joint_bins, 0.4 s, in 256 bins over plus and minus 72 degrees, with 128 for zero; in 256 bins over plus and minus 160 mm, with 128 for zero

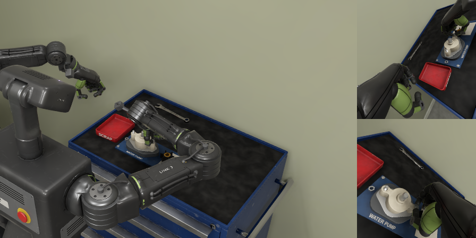R joints 93 27 -92 106 56 -83 82, 511 -49 1017, -1 0 -100, 100 -1 -1, 1, tips 18 35 106, 19 58 108, 6 43 70, -10 40 62, -21 39 56. L joints 115 62 -103 108 95 -59 15, 494 227 1103, -1 -1 -100, -84 54 0, 11, tips 18 -29 106, 18 -65 108, 7 -44 74, -10 -40 66, -21 -39 59. Torso joints 444. Base. Camera -595 -804 2111, 69 41 -59, 55 -84 6

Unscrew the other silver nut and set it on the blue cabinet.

125 142 131 121 158 168 42 2 127 124 131 127 131 131 128 128 126 128 128 126 128 128 127 128 128 128 128 128 128 128 29 128 128 128 128 128 128 128 128 128 128 128 128 128 128 128 128 128 128 128
